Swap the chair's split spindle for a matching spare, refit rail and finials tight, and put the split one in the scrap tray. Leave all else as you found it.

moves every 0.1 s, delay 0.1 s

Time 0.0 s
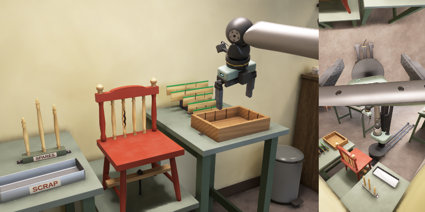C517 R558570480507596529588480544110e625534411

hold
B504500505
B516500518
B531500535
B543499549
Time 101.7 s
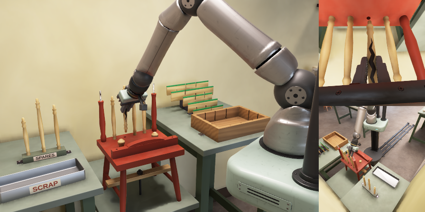C517 R462602557462575554417499444016e526490479

R513483460490507501500
R500489464489509502500
R490494473488510503500
R485497476487510502500
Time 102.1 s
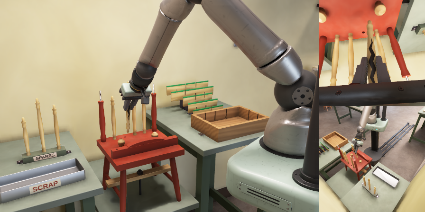C517 R466594539465581547412489454016e524484458

R481499475485512503500
R472503472481515504500
R465506471478517504500
R464508471478517504500
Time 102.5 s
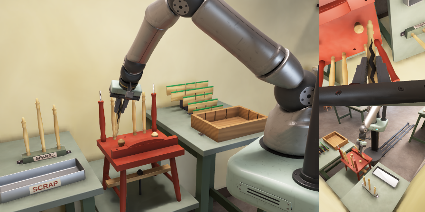C517 R457594528468589533406476475016e515493444

R464510471478517505500
R463512471477518505500e487521510
R463515471477518505500e486523512
R463518470477517505500e487523514
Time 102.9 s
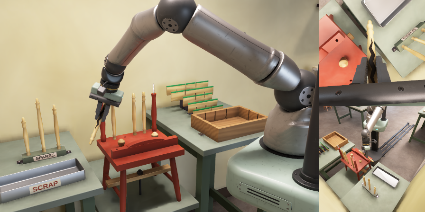C517 R441598515468594510406467511016e509502445

R463520471477517505500
R462522472478518505500
R462523472478518506500
R463523472478517506500
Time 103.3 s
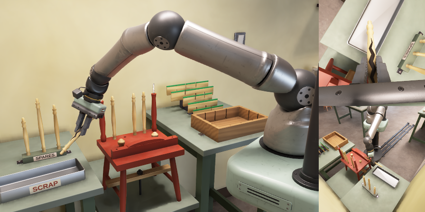C517 R424607502461591487416471546016e503513452

R463524474478517505500e491531515
R463525474478517505500e491535512
R466525475480516505500e493533512
R469522479483514505500
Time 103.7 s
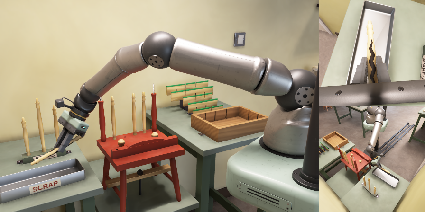C517 R409617492451582472431483571016e499527458

R476516485487511504500
R484511491491508502500
R491505495495505502500
R497502499498502501500
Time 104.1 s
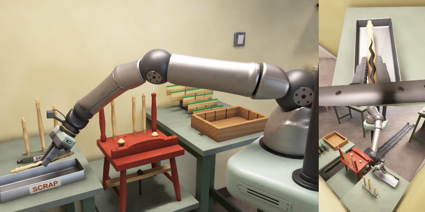C517 R397626483440571463447499585016e498538462

hold
R500500501
hold
R500503500
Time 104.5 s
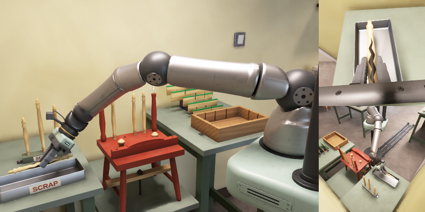C517 R396626483439570463449501586016e497539463

R500509501
R500517501501500500500
R500525501
R500527500
